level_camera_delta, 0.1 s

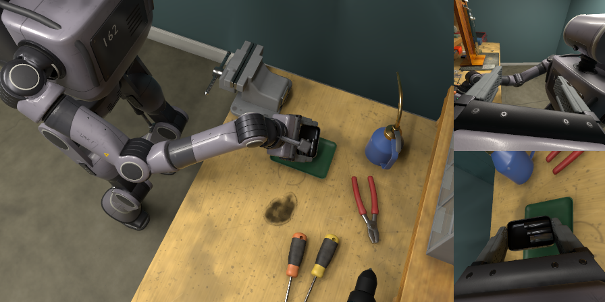R 199 932 534, 70 67 25, -16 49 -86, 77. L 13 611 820, -64 7 -76, -76 6 65, 94. Camera 1901, 0 88 48, 100 0 0

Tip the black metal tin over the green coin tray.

R502500502502500501494 L500500500
